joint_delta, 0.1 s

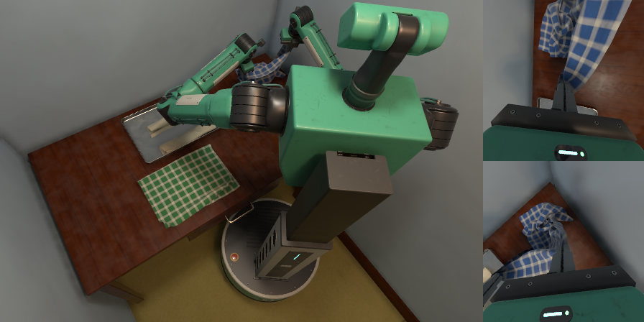R joints 48 -10 -38 74 13 -104 32, 686 66 1072, 29 2 -96, 15 -99 3, 3. L joints 32 42 -39 111 39 -91 -16, 589 269 1007, 35 0 -94, -80 -52 -29, 2. Torso joints 809. Base. Camera -443 305 1996, 49 -5 -87, 5 -99 9

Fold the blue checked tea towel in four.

R488509492543480489520497 L514519509514507507473498 B500500500
